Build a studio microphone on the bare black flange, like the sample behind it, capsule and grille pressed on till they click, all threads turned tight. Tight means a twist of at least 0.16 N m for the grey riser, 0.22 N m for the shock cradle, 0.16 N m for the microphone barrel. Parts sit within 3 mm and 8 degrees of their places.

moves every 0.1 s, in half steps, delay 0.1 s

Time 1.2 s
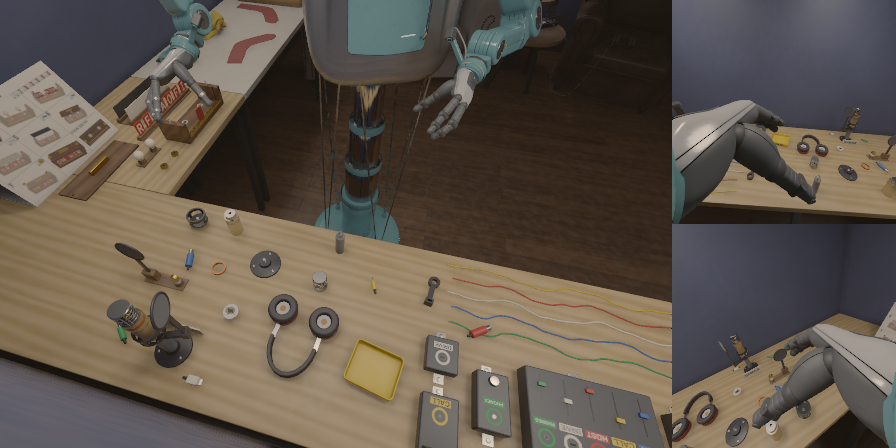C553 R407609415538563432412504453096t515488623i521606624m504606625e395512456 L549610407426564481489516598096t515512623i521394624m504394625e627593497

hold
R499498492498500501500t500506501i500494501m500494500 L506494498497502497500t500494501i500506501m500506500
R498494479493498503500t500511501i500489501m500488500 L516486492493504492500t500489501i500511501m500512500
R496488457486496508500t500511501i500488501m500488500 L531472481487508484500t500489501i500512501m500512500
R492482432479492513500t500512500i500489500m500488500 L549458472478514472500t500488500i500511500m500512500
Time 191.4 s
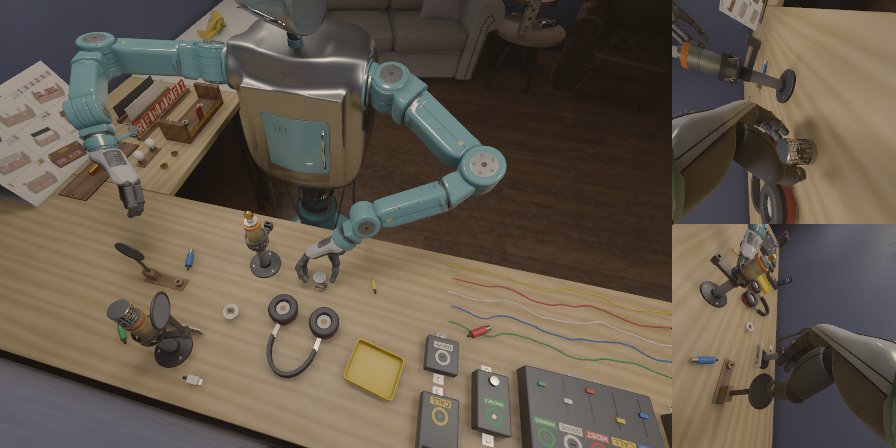C553 R375646370485592463574486435027t515526624i521568625m504568625e339604469 L486693348495591458599500488056t515488625i521418626m504417625e578625379

hold
Lt500495500i500502500m500503500
Lt500493500i500504500m500505500
Li500505500m500505500
Lt500495500i500505500m500505500
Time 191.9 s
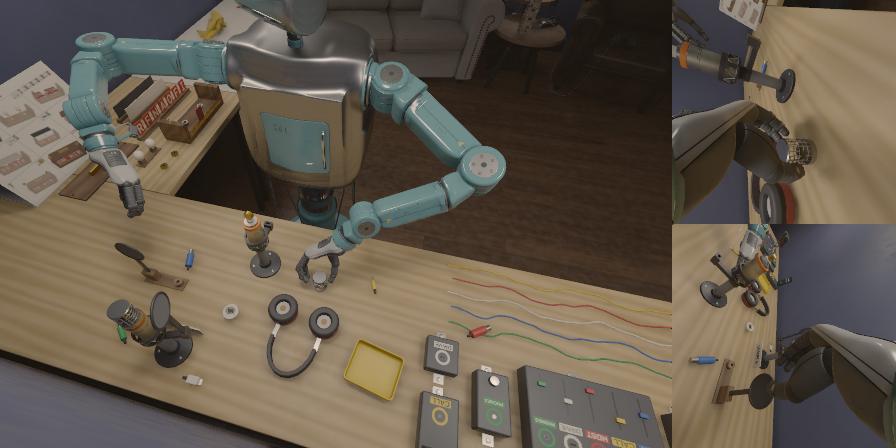C553 R375646370485592463574486435027t515526624i521568625m504568625e339604469 L486693348495591458599500488048t515484625i521420626m504421625e578625379

Lt500496500i500506500m500505500
Lt500496500i500506500m500505500
Lt500496500i500506500m500505500
Lt500495500i500506500m500505500
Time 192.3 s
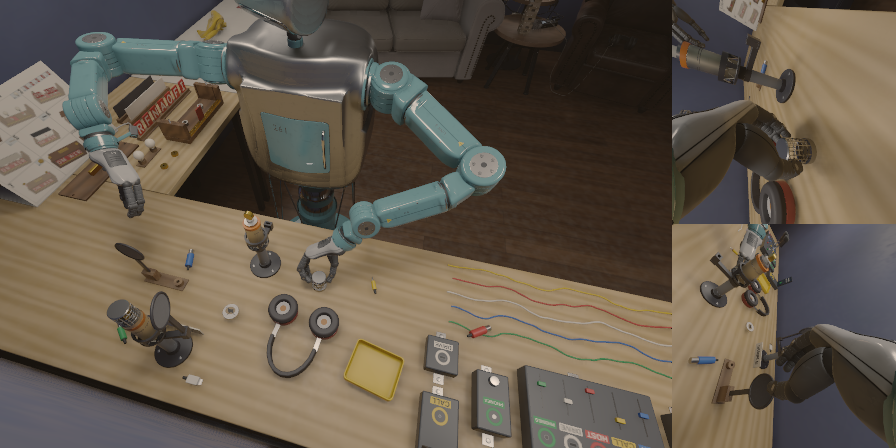C553 R375646370485592463574486435027t515526624i521568625m504568625e339604469 L486693348495591458599500488037t515479625i521427626m505427625e578625379

Lt500500499i500501500m500505500
Lt500497499i500503499m500501499
Lt501492498i500505498
Lt501489498i500506498m500501499
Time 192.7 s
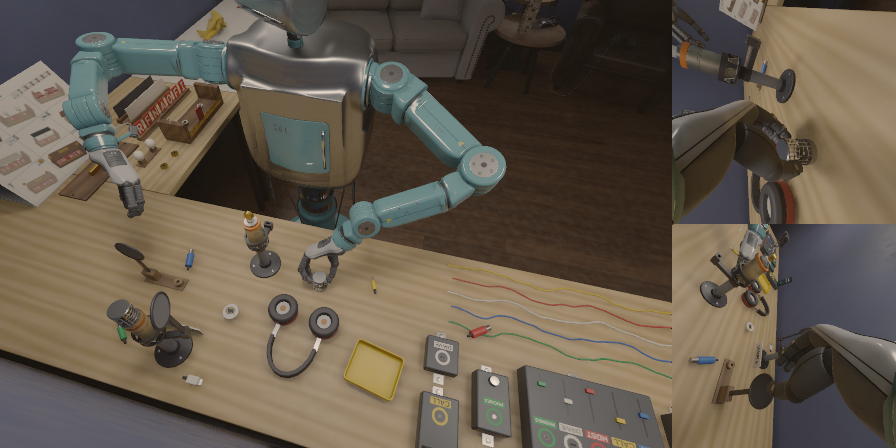C553 R375646370485592463574486435027t515526624i521568625m504568625e339604469 L486693348495591458599500488035t515480624i521430626m504430625e578625379

L500498500
L500486500i499506499
L500472500
L500464500
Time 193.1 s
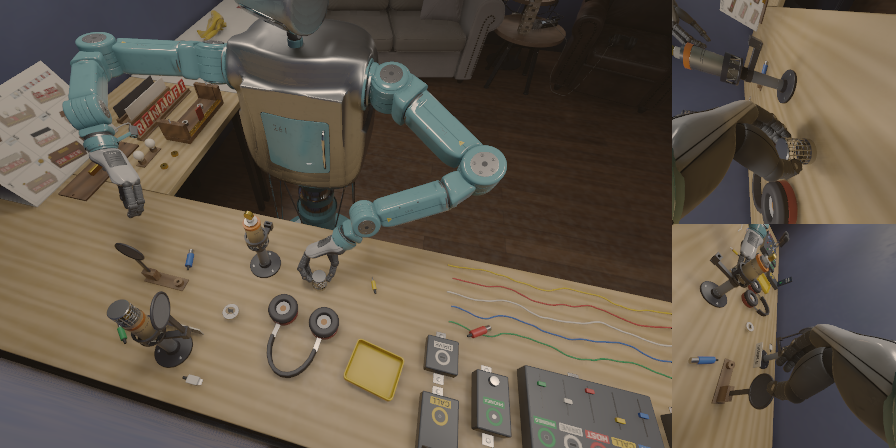C553 R375646370485592463574486435027t515526624i521568625m504568625e339604469 L486691348495591458599500488033t515478624i521429625m504429625e578624379

L500466500
L500480500
L500494500
hold
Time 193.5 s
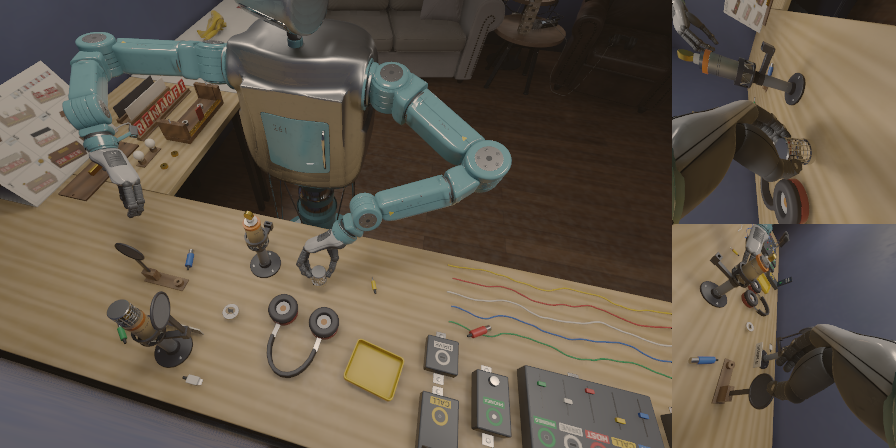C553 R375646370485592463574486435027t515526624i521568625m504568625e339604469 L486686348495591458599500488033t515478624i521429625m504429625e579622379

hold
L500484500
L500466500
L500436500
L500410500e508454500
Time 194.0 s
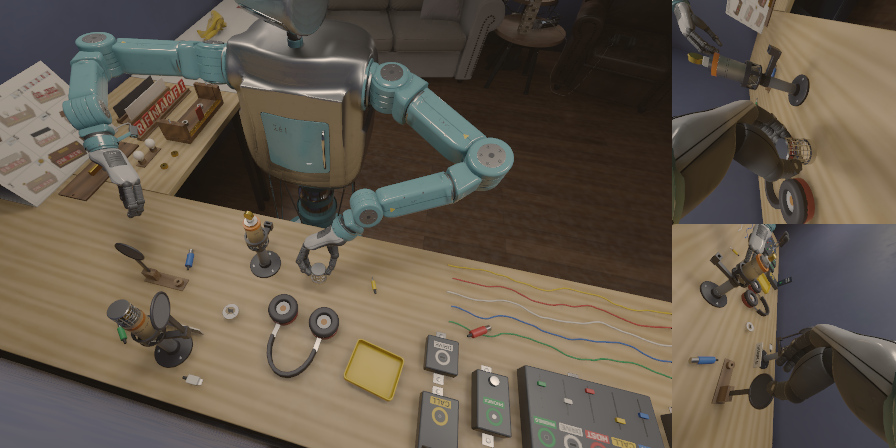C553 R375646370485592463574486435027t515526624i521568625m504568625e339604469 L486681348495591458599500488033t515478624i521429625m504429625e579620380

L499386499
L497376500
L494372503500502500500
L487372507501506501500
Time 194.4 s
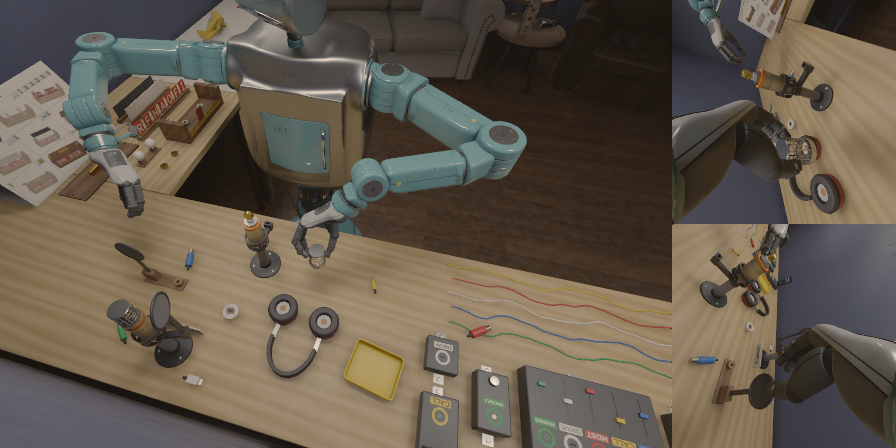C553 R375646370485592463574486435027t515526624i521568625m504568625e339604469 L485656348495591458599500488033t515478624i521429625m504429625e581610380

L472378511503512500500e475444483
L456390518504518499500
L433414526503528497500
L416440534503536500500
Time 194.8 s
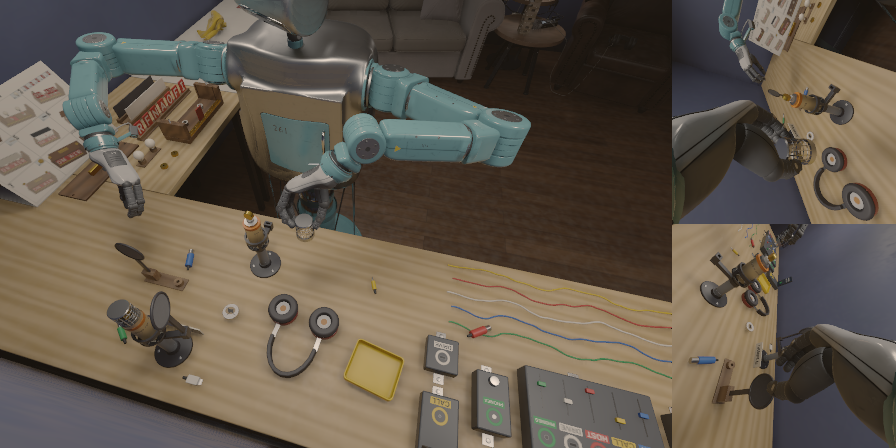C553 R375646370485592463574486435027t515526624i521568625m504568625e339604469 L478632352491591460597500478033t515478624i521429625m504429625e576599377

L401466541503542500500t500492499i500507499m500503499
L392484544501546501500
L401496541500544503500e404496465
L418502533500536503500
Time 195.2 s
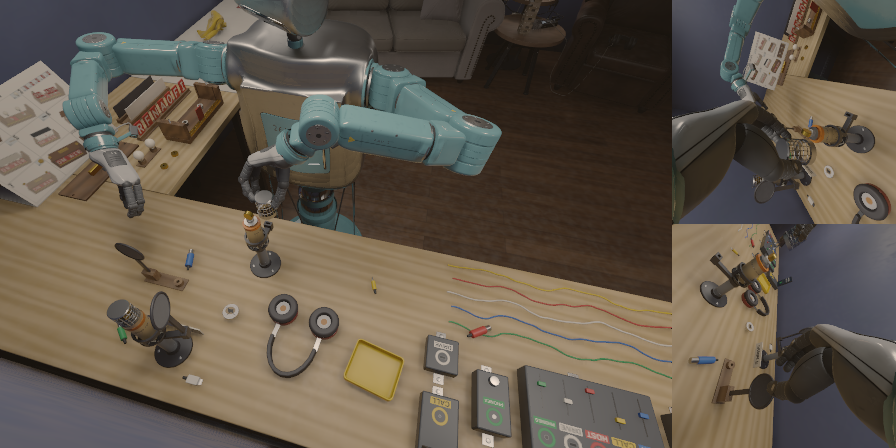C553 R375646370485592463574486435027t515526624i521568625m504568625e339604469 L456625361480592466586500448033t515478624i521430626m504430625e557595367

L449514522499522501500
L473530512499512501500
L490540504
L499544501
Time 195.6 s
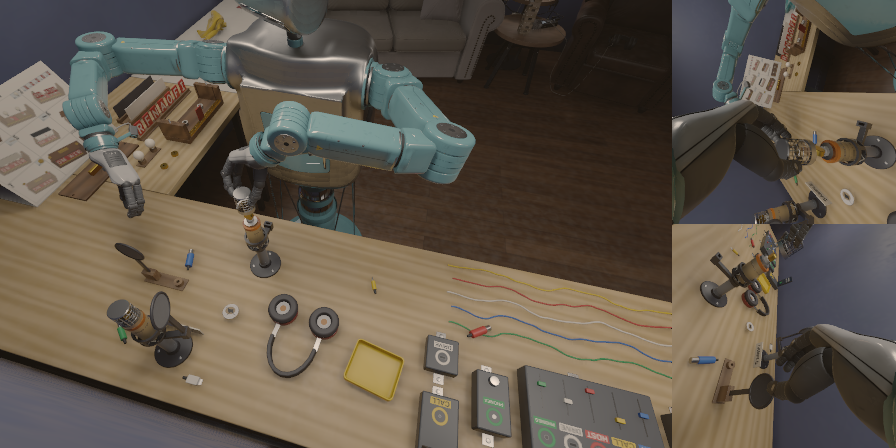C553 R375646370485592463574486435027t515526624i521568625m504568625e339604469 L446629365474592469577500436033t515478624i521430626m504430625e545596363

L501542499
L501538499
L500528500
L500518500
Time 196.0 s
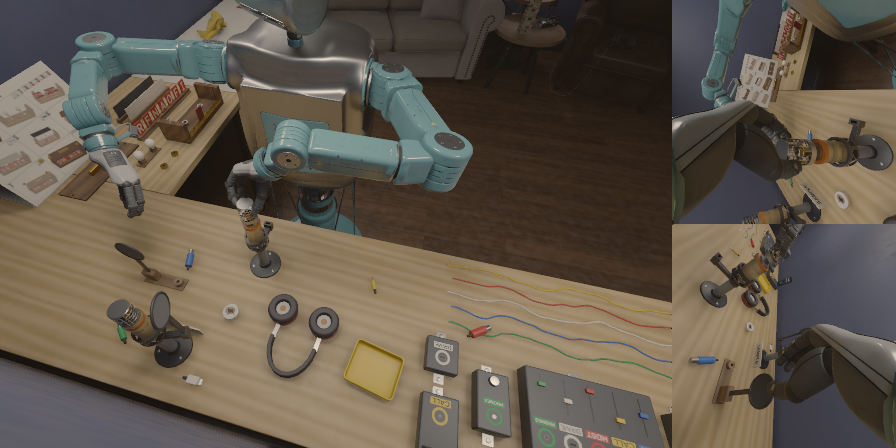C553 R375646370485592463574486435027t515526624i521568625m504568625e339604469 L446638365474591469577501436033t515478624i521430626m504430625e546601363

L500508500
hold
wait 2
L500500503
hold
